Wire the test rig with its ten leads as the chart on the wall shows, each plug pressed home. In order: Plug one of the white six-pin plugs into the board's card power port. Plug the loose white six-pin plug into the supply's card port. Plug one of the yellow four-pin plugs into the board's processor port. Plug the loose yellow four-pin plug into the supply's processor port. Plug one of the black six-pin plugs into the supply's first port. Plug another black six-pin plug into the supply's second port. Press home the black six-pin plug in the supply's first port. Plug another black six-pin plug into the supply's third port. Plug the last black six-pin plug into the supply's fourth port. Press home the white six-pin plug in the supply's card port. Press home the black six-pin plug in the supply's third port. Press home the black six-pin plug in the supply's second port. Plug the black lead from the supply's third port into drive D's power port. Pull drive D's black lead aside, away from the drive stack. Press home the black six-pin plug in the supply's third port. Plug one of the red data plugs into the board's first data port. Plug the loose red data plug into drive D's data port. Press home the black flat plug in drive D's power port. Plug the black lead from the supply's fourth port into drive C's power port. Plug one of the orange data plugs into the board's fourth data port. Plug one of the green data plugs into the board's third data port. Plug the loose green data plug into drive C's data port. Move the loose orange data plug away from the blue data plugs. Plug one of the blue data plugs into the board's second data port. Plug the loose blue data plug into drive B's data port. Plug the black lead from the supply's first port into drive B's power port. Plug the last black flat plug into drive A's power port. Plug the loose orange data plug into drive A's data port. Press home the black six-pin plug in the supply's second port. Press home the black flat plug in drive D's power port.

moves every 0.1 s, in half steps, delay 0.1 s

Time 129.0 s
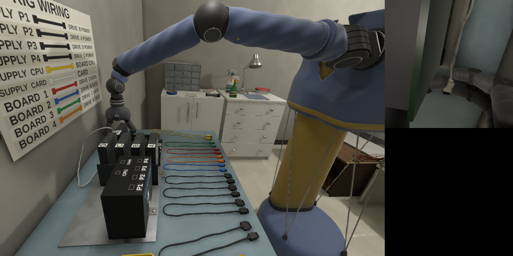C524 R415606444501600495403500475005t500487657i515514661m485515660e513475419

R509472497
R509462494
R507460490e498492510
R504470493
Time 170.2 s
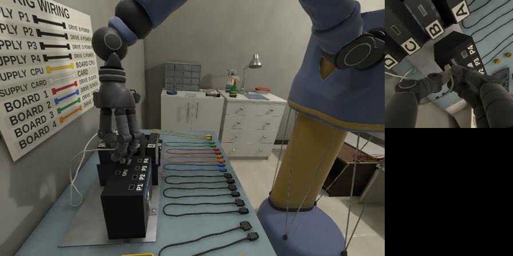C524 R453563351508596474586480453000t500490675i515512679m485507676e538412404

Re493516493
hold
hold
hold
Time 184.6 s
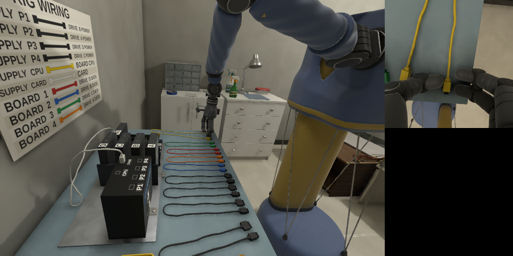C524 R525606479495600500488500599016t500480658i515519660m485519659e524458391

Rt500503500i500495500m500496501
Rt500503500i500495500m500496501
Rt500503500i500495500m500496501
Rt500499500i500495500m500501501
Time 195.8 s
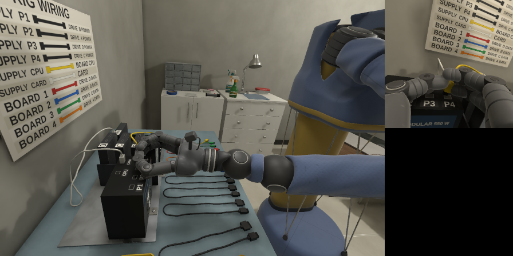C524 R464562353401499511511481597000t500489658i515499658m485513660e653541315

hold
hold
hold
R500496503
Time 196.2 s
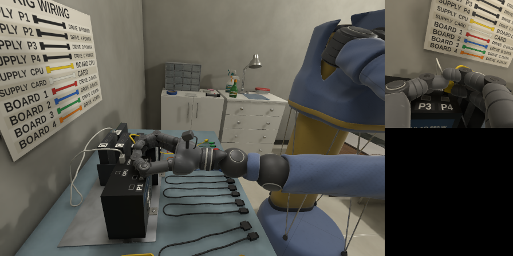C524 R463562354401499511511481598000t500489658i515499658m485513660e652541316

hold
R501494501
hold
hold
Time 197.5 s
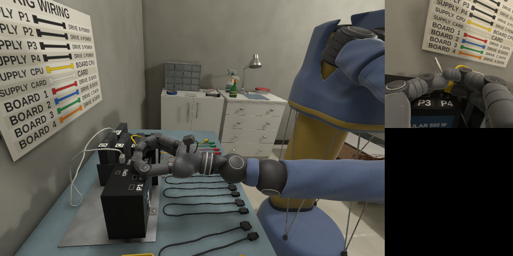C524 R463564355401495513513481597000t500489658i515499658m485513660e653544317

R501500501
R503500503
R503500503
R503502503
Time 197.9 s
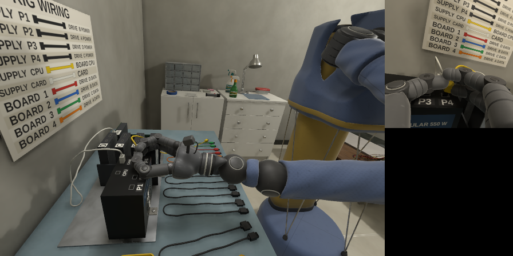C524 R463564355401495513513481597000t500489658i515499658m485513660e653545317

R501502504
R500502503
R501502501
hold
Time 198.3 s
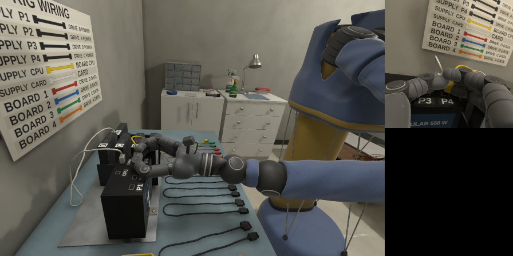C524 R463565355401495513513482598000t500489658i515499658m485513660e652545317

hold
R503500503497500503500
R503500503493500501500
R501502504493502501500
R501500504494502503500
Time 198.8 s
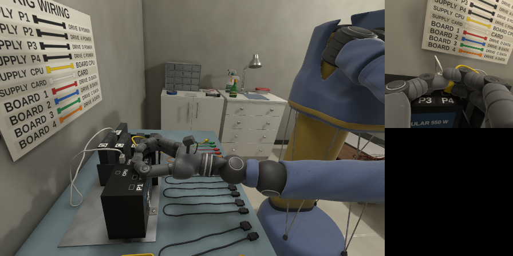C524 R463565355401496513513486598000t500489658i515499658m485513660e652544317

R501500501e492498500
R501500501500500500500e492498500
hold
hold
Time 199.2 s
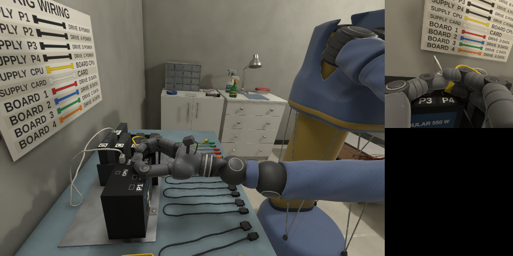C524 R463565355401496514514488598000t500489658i515499658m485513660e652542316

R503500500
R506500497
R507500496
R507500496
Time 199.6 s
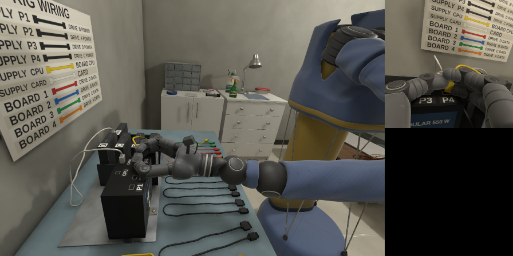C524 R463565355401496514514488598000t500489658i515499658m485513660e652542316

R507500496
hold
hold
hold
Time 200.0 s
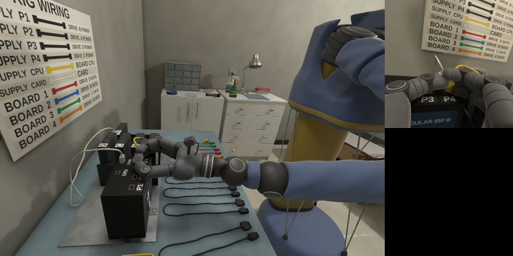C524 R464565354401496514514488598000t500489658i515499658m485514661e653542316

R504498499t500510494i500496497m500487494
R503496500t500505497i500503500m500492497
Rt500498500i500511502m500497499
Rt500496500i500514502m500499499
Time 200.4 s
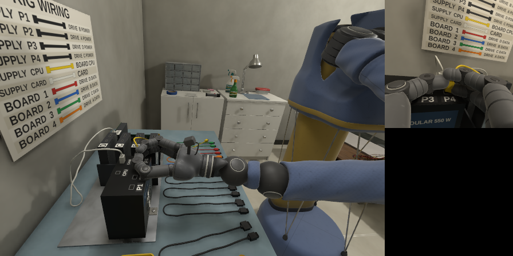C524 R464565354401496514514488598000t500489658i515500658m485514661e653542316

Rt500496500i500513502
Ri500509501
R501498501i500506501m500498498
hold
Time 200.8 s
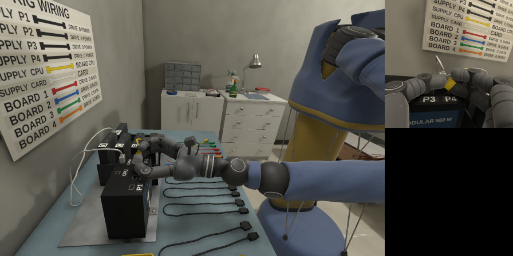C524 R464565354401496514514488598007t500484658i515513659m485515661e653542316

Ri500503501
Ri500501501
Rt500502499i500499500
Rt500506497i500496498m500495497
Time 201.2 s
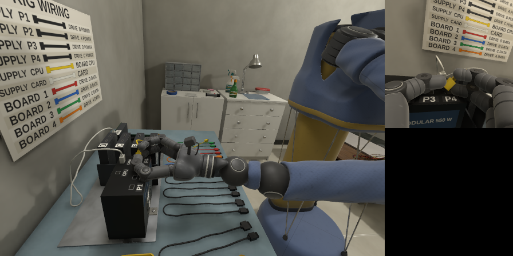C524 R464565354401496514514488598009t500484658i515516660m485515660e653542316

Rt500510494i500492496m500491495
Rt500512493i500491495m500489494
hold
Ri500496499m500488495
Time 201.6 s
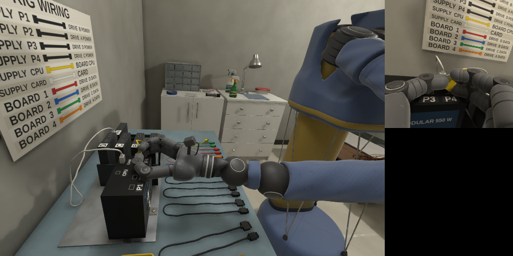C524 R464565354401496514514488598000t500489656i515510656m485514660e653542316

Rt500508496i500497500
Rt500509496m500487494
Ri500498500
hold
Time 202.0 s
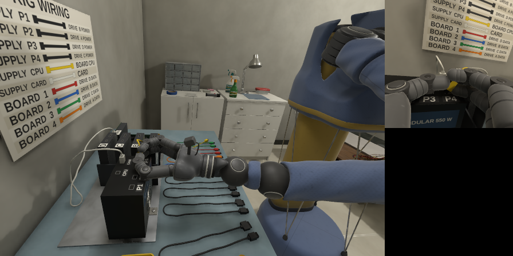C524 R464565354401496514514488598000t500491656i515506656m485515660e653542316

Rt500509495i500497499m500486493
R501490501
R501482499
R503472494t500508496i500499500m500486494
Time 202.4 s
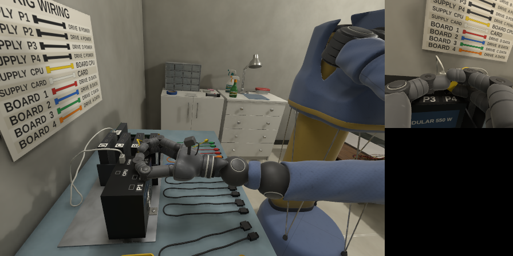C524 R464565354401496514514488598000t500491656i515505656m485515661e653542316

R503466492t500506497i500501501m500488495
R503474494
hold
R501496501
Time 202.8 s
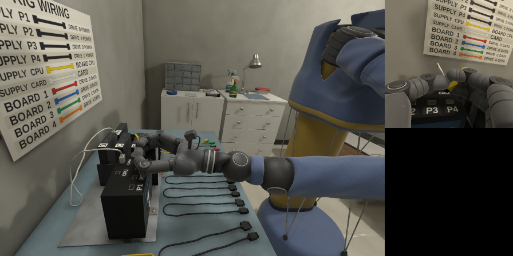C524 R464560352401496514514488598000t500491656i515505656m485515661e654539315

hold
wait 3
R504496501
hold
hold
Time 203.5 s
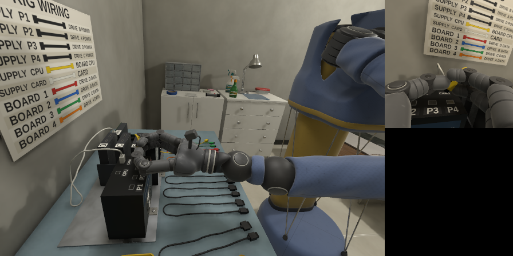C524 R464560352401496514514488598000t500491656i515505656m485515661e654539315

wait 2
R500498506 B501500500
R501496510 B503500500
R503496511 B504500500
R503496511 B506500500
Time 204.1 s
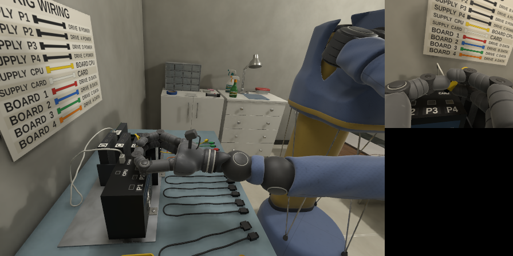C524 R464560352401496514514488598000t500491656i515505656m485515661e654539314

R501496516e489500500 B507500500
R500496520 B508500500
R500496523 B509500500
R500496523 B511500500
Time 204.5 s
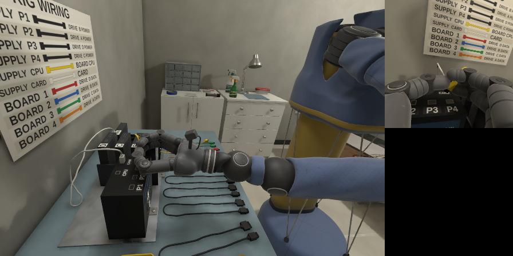C524 R464560352401496514514488598000t500491656i515505656m485515661e653539311

R500496525 B512500500
R501496527 B513500499
R501496530 B514500499
R500496531 B514500500
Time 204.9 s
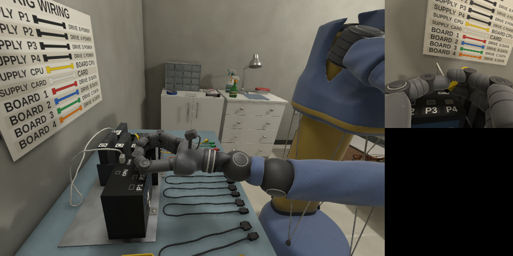C524 R464560352401496514514488598000t500491656i515505656m485515661e652542307

R498496533e484508504 B515500500
R500496534e484508504 B516500500
R500498534e486512505 B516500500
R501498535e484514507 B516500500
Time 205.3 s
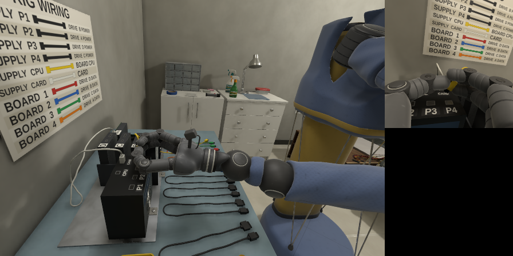C524 R464560352401496514514488598000t500491656i515505656m485515661e650543302

R500496537 B517500499
R500496537 B517500499
R500496537 B517500500
R501496535 B517500500
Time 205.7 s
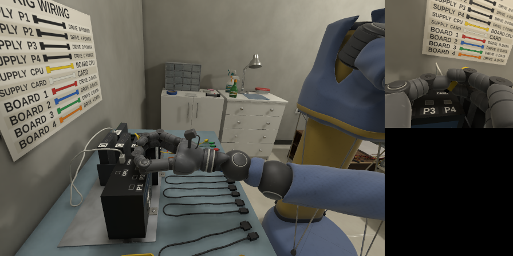C524 R464560353401496514514488598000t500491656i515505656m485515661e648546296

R500496534 B516500500
R500496534e483510505 B516500500
R500496534 B516500500
R500496531 B515500499
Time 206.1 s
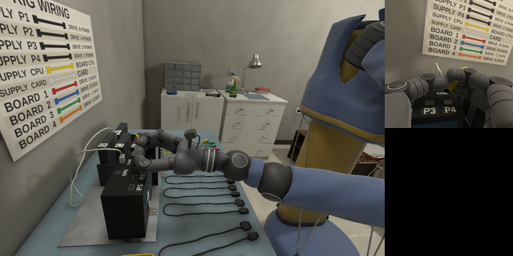C524 R464560353401496514514488598000t500491656i515505656m485515661e646549290

R501496530 B514500499
R501496530 B513500500
R501498527 B512500500
R500498525 B511500500
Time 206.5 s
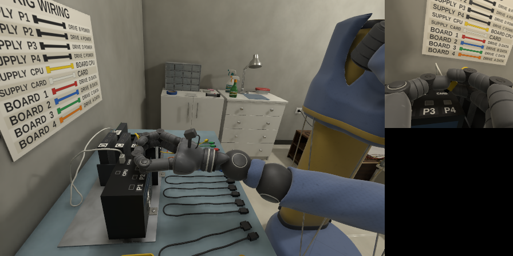C524 R464560353401496514515488598000t500491656i515505656m485515661e644552286

R500496523 B510500500
R501496518e489502503 B509500500
R501496516 B508500500
R500496514 B507500500
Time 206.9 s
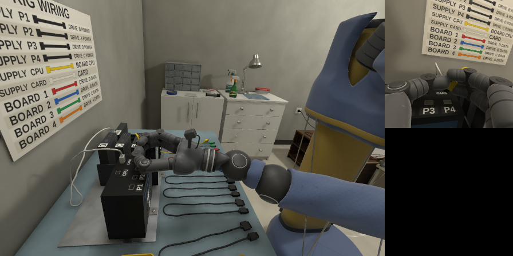C524 R464560353401496514515488598000t500491656i515505656m485515661e642554283

R501496513 B505500500
R501496510 B503500500
hold
B501500500
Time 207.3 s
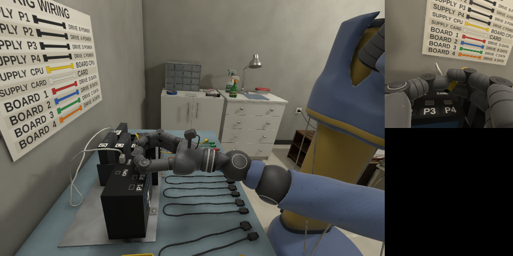C524 R464560353401496514515488598000t500491656i515505656m485515661e641554281

hold
hold
hold
hold
R502492493504516499500
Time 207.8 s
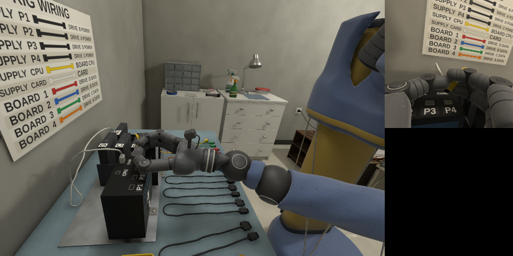C524 R464560353401496514515488598000t500491656i515505656m485515661e641555281

R500488483510530499500
R500484475511536497500t500507497i500499500m500487494
R499486479511538497500t500508495i500498499m500486493e493430467
R499486479510538496500t500510495i500497499m500485493
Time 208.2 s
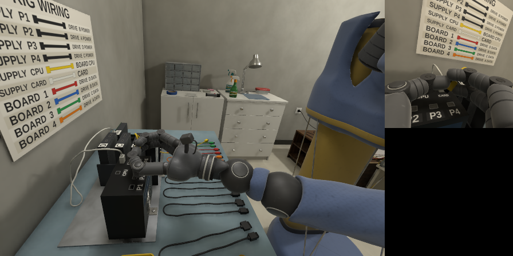C524 R464558350405495531531482593000t500491657i515505657m485515662e643545276

R497484480511538494500t500510494i500497498m500484492
R497484480510538493500
R497486480510538493500t500510494
R496488482509538494500
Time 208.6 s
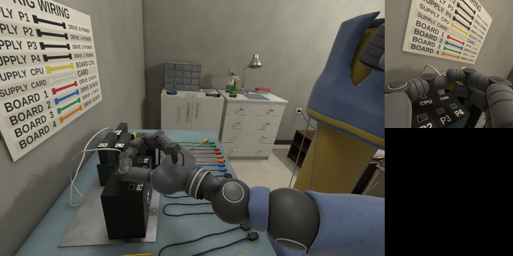C524 R463556346417495555554474580000t500491657i515504656m485515662e639533271

R495492486509538494500
R493494487509538492500
R490494487507538490500
R490496490507538490500
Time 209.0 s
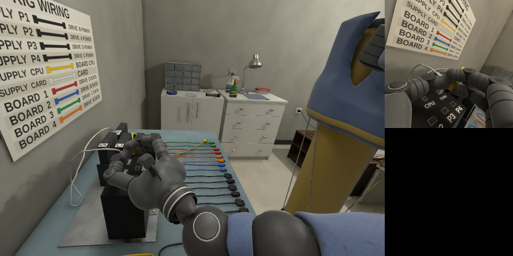C524 R462555343435494576572465560000t500491657i515504656m485515662e630527270

R489498494507538490500
R486502497506536492500
R484504498506536492500
R483508500506538489500
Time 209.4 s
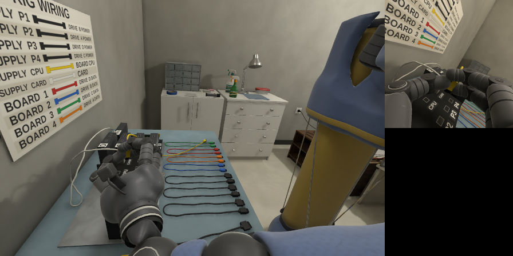C524 R460555341458493590583457536000t500491657i515504656m485515662e614523273

R482510501503538489500
R482510504503536489500
R482514507503536489500
R481522510502530493500
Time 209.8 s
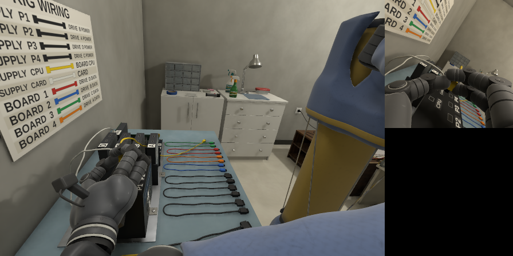C524 R457558340483492598585449511000t500491657i515504656m485515662e592521281

R483526514500520494500
R491516511500510497500
hold
Rt500509495i500499500m500485493
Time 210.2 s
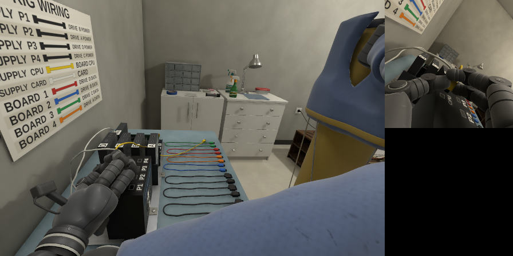C524 R454563342498491600583445497000t500491657i515504656m485515662e577521290

R503498503t500507497i500500501m500487494
hold
hold
Rt500507496i500500499
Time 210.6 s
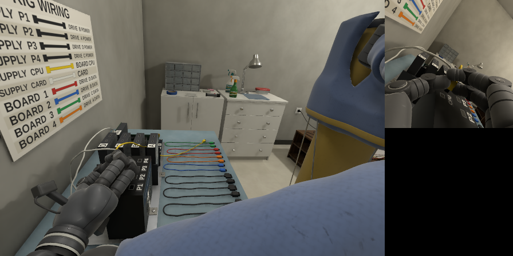C524 R454564342499491600584445497000t500491657i515505657m485515662e576521291

R501498504
hold
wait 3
R504502501501502499500
R506508503501504496500
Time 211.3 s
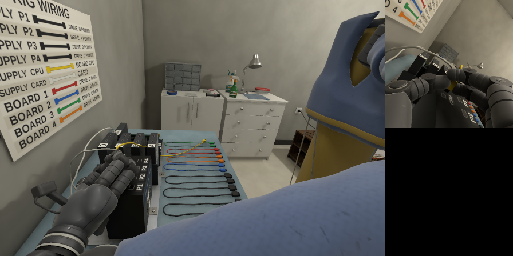C524 R453564342498492600584445497000t500491657i515505657m485515662e576521291

R504506504
hold
hold
hold
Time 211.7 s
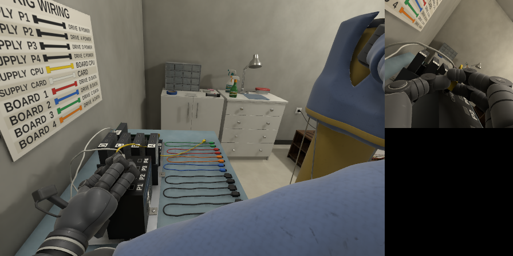C524 R454566342500491600582444495000t500491657i515505657m485515662e575522292

hold
hold
R504496501
hold
hold
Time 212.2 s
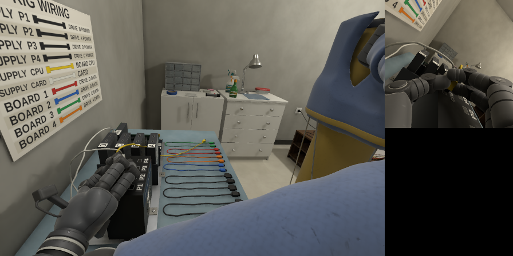C524 R454566342500491600582444495000t500491657i515505657m485515662e575522292

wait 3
R501498504
R501500504
R503500503
R503500503
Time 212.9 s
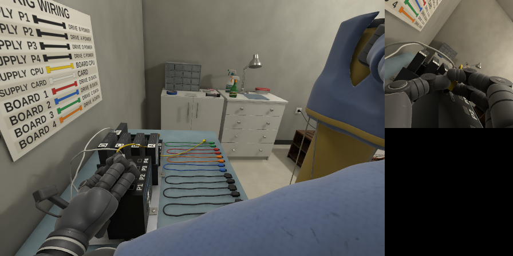C524 R454566342500491600582444495000t500491657i515505657m485515662e575522292

R503502503
R503502503m500486493
R503502503t500509495i500498499m500485492
Rt500510494i500497499m500484492
